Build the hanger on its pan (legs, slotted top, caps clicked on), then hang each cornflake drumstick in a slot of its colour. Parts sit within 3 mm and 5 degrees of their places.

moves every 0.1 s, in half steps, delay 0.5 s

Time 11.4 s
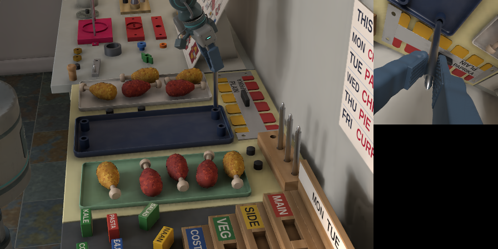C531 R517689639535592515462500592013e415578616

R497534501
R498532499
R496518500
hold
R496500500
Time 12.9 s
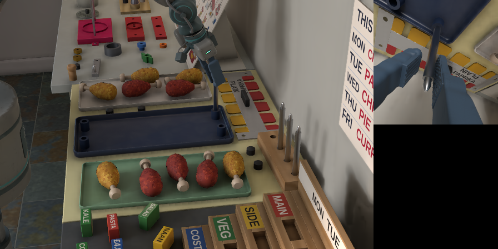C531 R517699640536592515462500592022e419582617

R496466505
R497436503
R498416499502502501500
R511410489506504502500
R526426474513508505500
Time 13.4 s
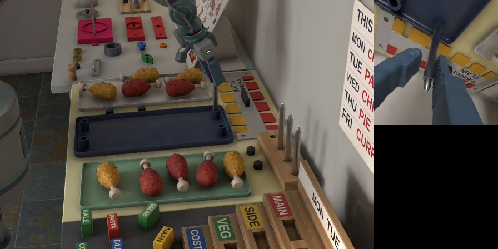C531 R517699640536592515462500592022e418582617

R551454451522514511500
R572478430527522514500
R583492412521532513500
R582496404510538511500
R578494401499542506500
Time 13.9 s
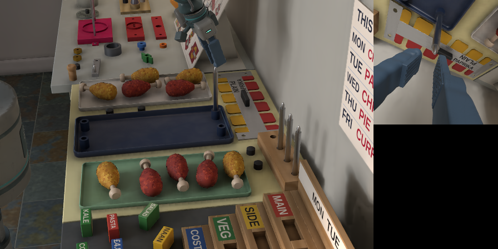C531 R518682639535592516463497593022e413576615

R576496398492540503500
R573498392484528498500
R568506390480514493500
R557512398479498490500
R546516411479486490500
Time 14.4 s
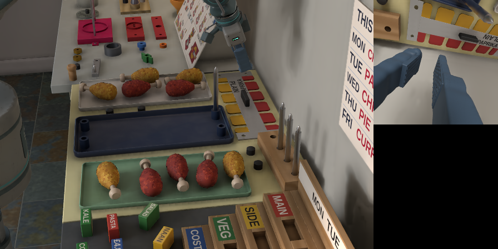C531 R537677619530593523489480597022e425588604

R531518437481484491500
R517516464488488494500
R504508486
hold
hold
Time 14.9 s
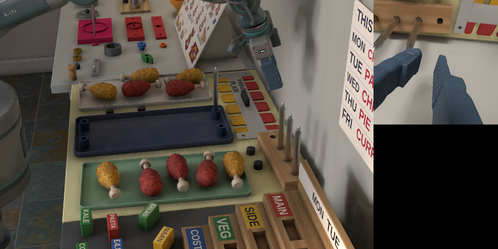C531 R555679592535593506503493600022e436608597

hold
hold
hold
R494496504
R492496504
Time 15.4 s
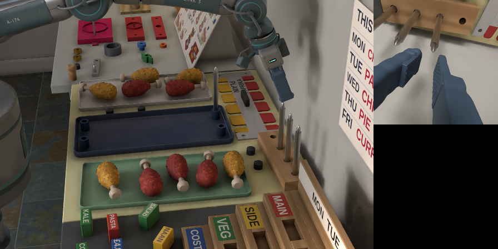C531 R559682585538593502495500600022e439616593

hold
hold
hold
hold
R494510500
R494528500
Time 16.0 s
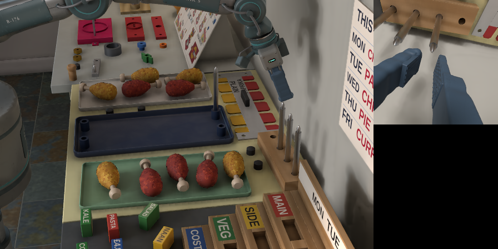C531 R558682585538593502496500600022e439615593

R494552500
R496566500
R496558500
R494540500
R494516500
hold
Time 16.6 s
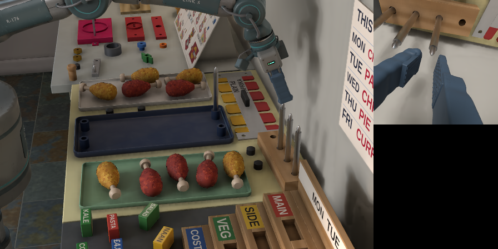C531 R558685585538593502496500600022e439616593

hold
R496496502500500500478
R496496500
hold
hold
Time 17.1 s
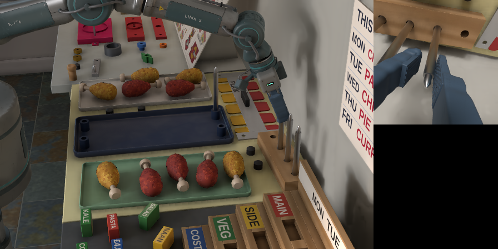C531 R558698585538593502496500600022e440619593

hold
hold
hold
hold
R496484502
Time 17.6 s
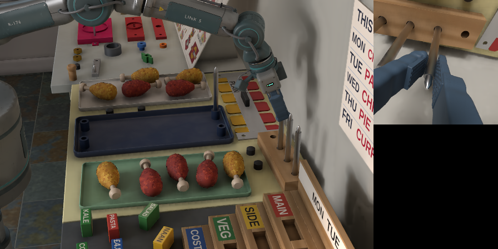C531 R558698584537593502496500600013e440619593

R496466502
R494442504
R488432505
R475448519
R459476532
R440502547
R427512557
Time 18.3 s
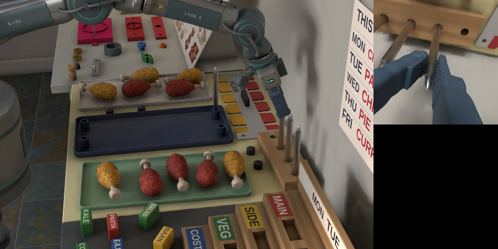C531 R558694584537593502496500600013e440618593

R415512568
R409504574500500500500
R405490578
R405480576
R419480564
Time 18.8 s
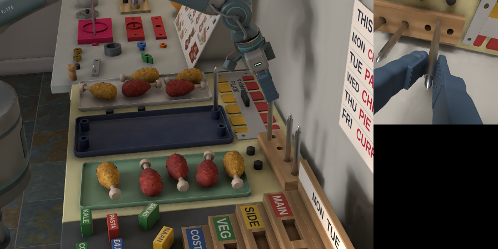C531 R549687592538592502496500600013e434603596

R438490551
R463508530
R481518515
R492516506
hold
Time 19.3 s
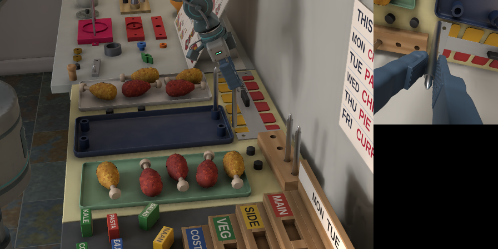C531 R527687610539592501496500600013e420582605

hold
hold
R498496500
hold
R500496500
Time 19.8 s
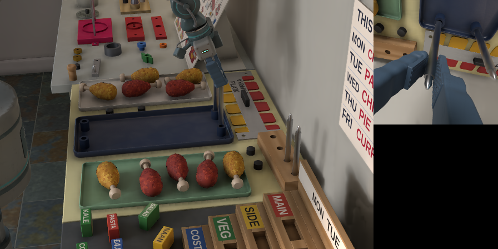C531 R520689616538592502496500600013e415578609

R500496500
hold
R498496500
hold
hold
R498504504
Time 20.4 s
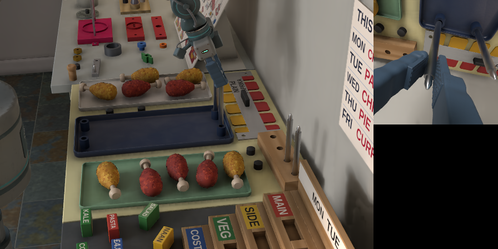C531 R520689616538592502495500600013e416578609

R498514504
R496524504
R496530502
R496532502
R496528502
R496514502
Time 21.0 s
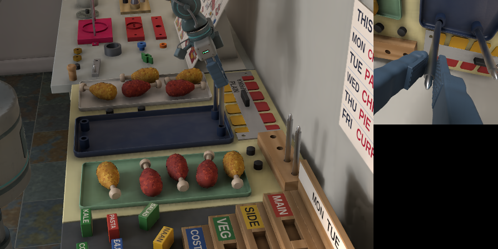C531 R521691616538592502495500600013e416579609

R496504500
hold
hold
hold
hold
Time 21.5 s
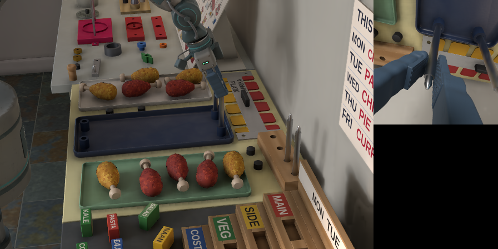C531 R521698616538592502495500600013e419582609

R498498502500500500510
R498498502500500500509
hold
hold
hold
hold
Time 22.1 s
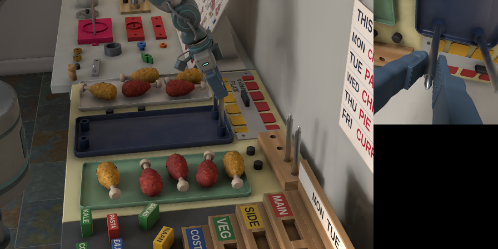C531 R521698616538592502495500600013e419582609

hold
hold
R496482502
R496464504498500500503
R498434504498500500503
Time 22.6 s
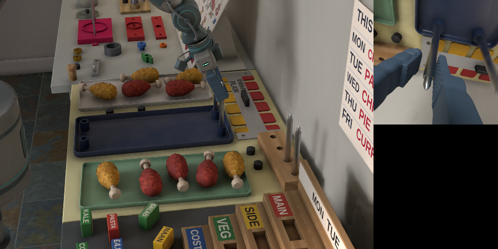C531 R521698616538592502495500600022e419582609

R502412500500500500500
R519408485504506502500
R540424466508510504500
R566452442508512506500
R582474420508510504500
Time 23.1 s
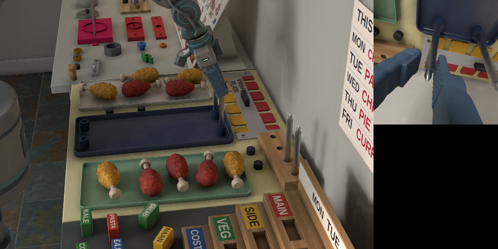C531 R520694616538593501496501600025e418581609

R588494406508504498500
R583506400504496492500
R580510397499492488500
R579510398495492486500
R573510402492494486500
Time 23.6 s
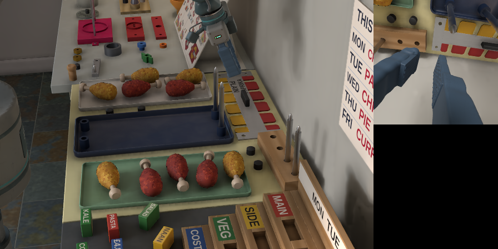C531 R531676608535594503502496600025e417580605

R565510413488494488500
R544510440490496492500
R525512465494498494500
R509506486
hold
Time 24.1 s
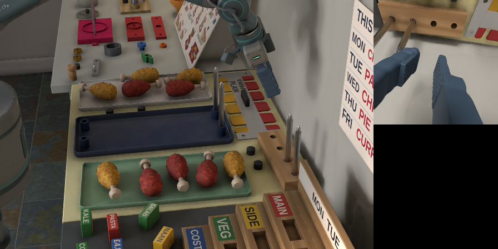C531 R552678582541591506498495600025e432600592

hold
hold
R496498502
hold
R494504502
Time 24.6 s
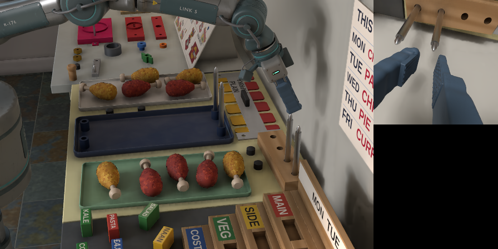C531 R561681570545589502495500600025e438616586

R494518502
R494540502
R494562502
R494566500
R494552500
R494528500
